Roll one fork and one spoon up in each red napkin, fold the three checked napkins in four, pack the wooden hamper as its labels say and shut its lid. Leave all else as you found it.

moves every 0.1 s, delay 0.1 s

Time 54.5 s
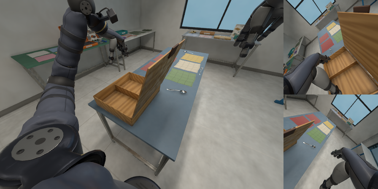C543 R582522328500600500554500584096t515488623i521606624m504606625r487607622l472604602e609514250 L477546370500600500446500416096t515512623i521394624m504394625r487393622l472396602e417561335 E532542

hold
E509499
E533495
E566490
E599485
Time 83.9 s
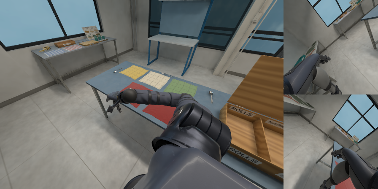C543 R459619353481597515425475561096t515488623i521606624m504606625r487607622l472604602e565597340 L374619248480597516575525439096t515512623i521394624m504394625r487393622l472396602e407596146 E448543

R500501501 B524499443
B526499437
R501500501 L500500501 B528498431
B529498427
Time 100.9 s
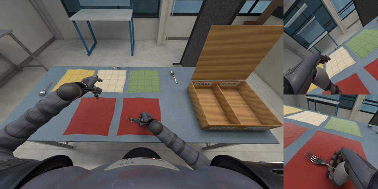C555 R500667312457590497509508599000t519538606i520553608m506543569r490541561l478540555e583629238 L437615345500597525498525403096t515512623i521394624m504394625r487393622l472396602e378591255 E500554

R500500500500498500500
hold
hold
R500500500t500502499i500497498
Rt500501500i500499500
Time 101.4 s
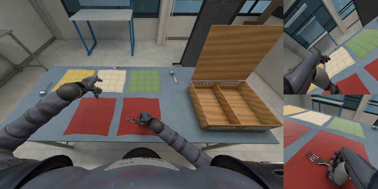C555 R500667312457590494504508600000t519538606i520553608m506543569r490541561l478540555e585629240 L437615345500597525498525403096t515512623i521394624m504394625r487393622l472396602e378591255 E500554

Rt500499500i500501500
Rt500498500i500503500
Rt500496500i500504500
Rt500494500i500507500
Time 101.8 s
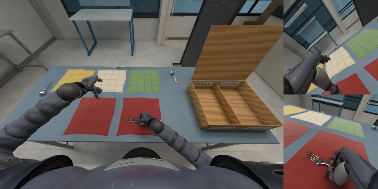C555 R500668312456590494504508600000t519537607i520554608m506543569r490541561l478540555e584629240 L437615345500597525498525403096t515512623i521394624m504394625r487393622l472396602e378591255 E500554

Rt499493501i499509500m500500503r500500502l500500502
Rt499496500m500500504r500499503
Rm500500504r500499503
Ri499500499r500500502l501500502
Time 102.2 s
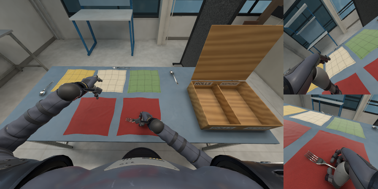C555 R500667312456590494504508600008t518530607i519564608m506543571r490540563l478540557e584629240 L437615345500597525498525403096t515512623i521394624m504394625r487393622l472396602e378591255 E500554

R501498500t499500500r500500502
R503489501m500500501
R506479503l500500501
R508472504
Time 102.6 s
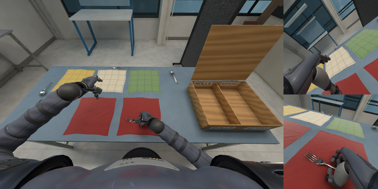C555 R501667312456590494504508600009t518530607i518564608m506543573r490540565l479539559e585628240 L437615345500597525498525403096t515512623i521394624m504394625r487393622l472396602e378591255 E500554

R509470505
R508471505e507496513
R506476503
R504487501
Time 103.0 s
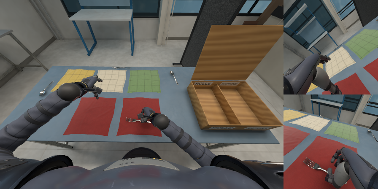C555 R504653314456590495504508600009t517530607i518564608m506543574r490540566l479539559e588627244 L437615345500597525498525403096t515512623i521394624m504394625r487393622l472396602e378591255 E500554

hold
R500500500
hold
hold
Li499500500m500508500r500502501
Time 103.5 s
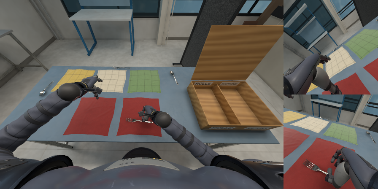C555 R505650314456590494504508600009t517530607i518564608m506543574r490540566l479539559e588627245 L437615345500597525498525403096t515512623i521394624m504394625r487393622l472396602e378591255 E500554

Li497500500m500530494r500525500l501510505
Li495500500m501552474r501555484l504540505
Li495500500m502550454r502558458l507562483
Lm502528458r502536448l506550456
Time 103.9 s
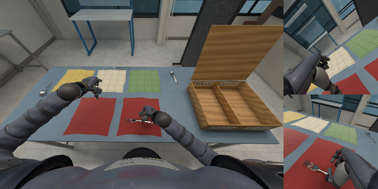C555 R505650314456590494504508600009t517530607i518564608m506543574r490540566l479539559e588627245 L437615345500597525498525403080t515512623i517395624m505440608r488438613l475426609e378591255 E500554

Lm501508477r501511464l503522457
Lm500501493r501501485l500501478
Ll500499494
Lt500498501i500502501m500500499l501500498
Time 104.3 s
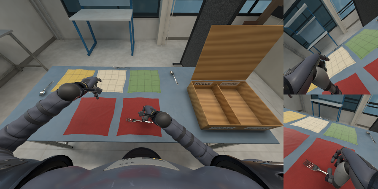C555 R505650314456590494504508600009t517530607i518564608m506543574r490540566l479539559e588627245 L437615345500597525498525403072t515512623i515395624m506456575r490460568l479462564e378591255 E500554

R501497501500501498500 L499500502t500499501i500501501r500500499l501500498
R503493503500502496500 L498501504i500503501l500499497
R504490505501504494500 L497501506499499500500t500496501i500503501
R505488506502505493500 L497502508t500497501l500500499
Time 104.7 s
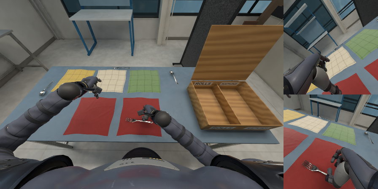C555 R506648315460591495506508600009t517530607i518564608m506543574r490540566l479539559e587627246 L436615347500597525498525403068t515510623i515399625m506456574r490460566l479461560e378592256 E500554

R505487506502505492500 L496502509499499500500t500494502i500502501
R506487507501506491500 L496501509t500490502i500508502m500500498r500500498l500500498
R507486509502506491500 L496501510499500500500t500498501i500502501m500501500r500499500l500500499
R507486510502507490500 L495502511498499500500t500485502i500514502m500500499r500500499l500500499
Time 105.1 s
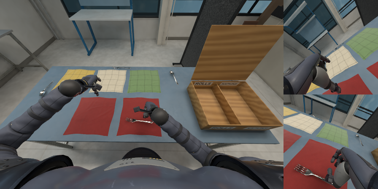C555 R509643318471596501515504599009t517530607i518564608m506543574r490540566l479539559e582628250 L435616350500597523500523403057t515502626i515404627m506456573r490460565l479461559e379592258 E500554

R508485512502507489500 L495502512t500502499i500498499m500500501r500500501l500500501
R509486513502507488500 L495503512499499500500t500502498i500496498
R510487514502508488500 L495503512498499500500i500497497
R510487515502508488500 L494503512498499500500t500499499
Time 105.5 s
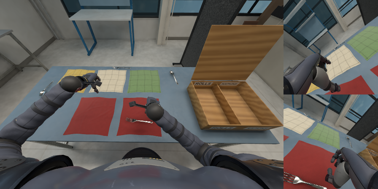C555 R513638323485599506524498597009t517530607i518564608m506543574r490540566l479539559e576628258 L433617355500598521501521402052t515500625i515409628m506456574r490460566l478461559e381593261 E500554

R511488517502509489500 L494502513499499500500t500496500i500502497
R511489518501510492500 L494502514499499500500t500495498i500501497
R512490519500512495500e491493519 L494502514499499500500t500495496i500504492
R514490520499514498500e491493518 L494503513498499500500t500495493i500505492
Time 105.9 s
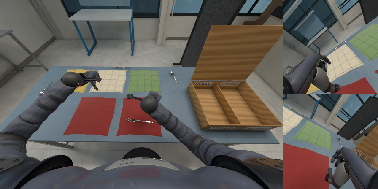C555 R519632331502600508539491592009t517530607i518564608m506543574r490540566l479539559e570626267 L430618361499598518502518402047t516496623i515412624m506456574r490460566l478461559e383594265 E500554

R515491522499515500500e488495515 L494503513498499500500t500496493i500504492
R515491524499515501500e480499507 L494503513t500495491i500504492
R516491525499514501500e473499504 L494502514499499500500t500494491i500504493
R515492525498514501500e473497505 L494502513498498500500t500494492i501504494
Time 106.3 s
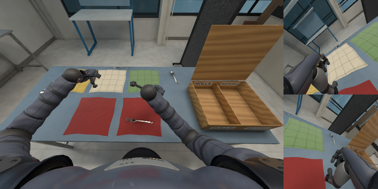C555 R526628340503600506558493581009t517530607i518564608m506543574r490540566l479539559e564624273 L427620367499599516503516401037t516489613i515419612m506456574r490460566l478461559e385594268 E500554

R515493526499514501500e477494510 L494502513t500495495i501505497
R516494527499514501500t500499500i500501500e482492514 L495503512499499500500t500496498i500505499
R516494527499514501500e486490517 L495502512499499500500t500495499i500505500
R515494527499513501500 L495502512499499500500t501495499i501505500
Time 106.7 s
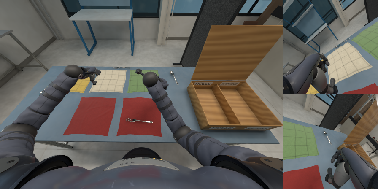C555 R533625352502600503574497568009t517530607i518565608m506543574r490540566l479539559e554621277 L425621372499599513506513401027t516483607i516425608m506456574r490460566l478461559e387595273 E500554

R515495527500512501500 L495502511499499500500t501495500i501505500
R514497526500511501500 L496502510499499500500t501497500i501505500
R513497524499511501500e500485520 L496501509499499500500t500498500i500504500
R512497522499510500500e504484520 L496501509t500498500i500504500
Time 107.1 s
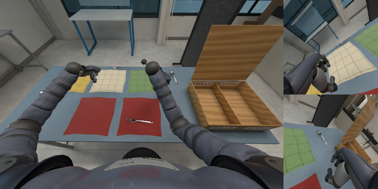C555 R538624362501600501583498555010t517529607i518565608m506543574r490540566l479539559e551616286 L423622376499599512507512401019t517478607i517431608m506456574r490460566l478461559e390595276 E500554

R511498520500509500500e506484518 L496502508499500500500t500497500i500503500
R510499518500508501500e507485516 L497501507499500500500t500496500
R508499513500505501500e506489512 L498501504t501496500
Re503496506 Lt500499499i500502499
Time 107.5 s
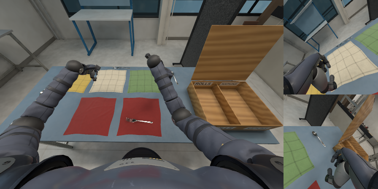C555 R543623371500600500591500542010t517529607i518565608m506543574r490540566l479539559e553609294 L422623380499599510507510401013t517474607i517435608m506456574r490460566l478461559e391594279 E500554

Lt500495498i501507497m500500498r500500498l501500498
Lt500499499i500503499m501500500r499500500l501500500
L500499500t501494498i501505498m500500498r500500498l500500499
Lt500501501i499496502m500500501r500500501l500500501
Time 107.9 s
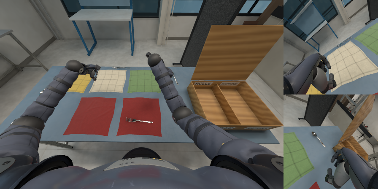C555 R544623372500600500591500542010t517529607i518565608m506543574r490540566l479539559e554608295 L421623380499599510507510401007t517470605i518439606m507457573r490460565l479461559e391594279 E500554

B501500500
Lm500500502 B509500496
Li500499500 B522500491
B537500485
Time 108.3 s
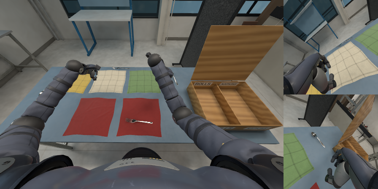C554 R544622372500600501591500542010t517529607i518565608m506543574r490540566l479539559e554608296 L422622381499599511507511401010t517471606i517435608m506457574r490460566l479461559e391594279 E500554

B548499481
B556499477
B559499477
R501499499 B557499477
